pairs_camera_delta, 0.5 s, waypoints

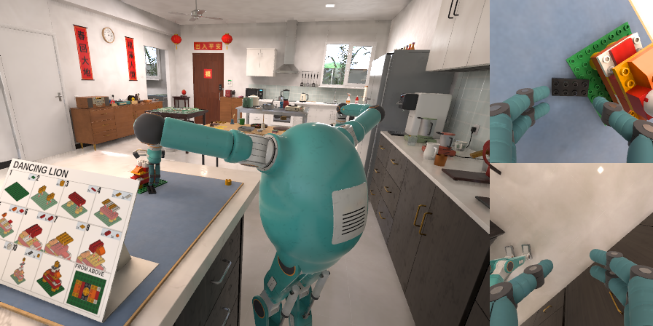R 595 -110 1639, -2 95 30, 86 -13 49, 45, tips 0 -32 146, 12 30 146, -12 31 147. L -407 67 1122, -22 88 41, -44 -47 77, 53, tips 0 36 145, 12 -34 147, -12 -35 147. Base. Camera 502, 4 -95 -31

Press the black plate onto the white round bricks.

R: position x=+0 y=+0 z=+0 grip=-1 thumb thumb_x=+0 thumb_y=+0 thumb_z=+0 index index_x=+0 index_y=+0 index_z=+0 middle middle_x=+0 middle_y=+0 middle_z=+0 | L: position x=-1 y=+6 z=+3 rotation rx=-0.1 ry=-0.2 rz=+0.1 grip=+1 thumb thumb_x=+0 thumb_y=+0 thumb_z=+0 index index_x=+0 index_y=+0 index_z=+0 middle middle_x=+0 middle_y=+0 middle_z=+0 | base forward=+0 left=+0 turn_left=+0.0
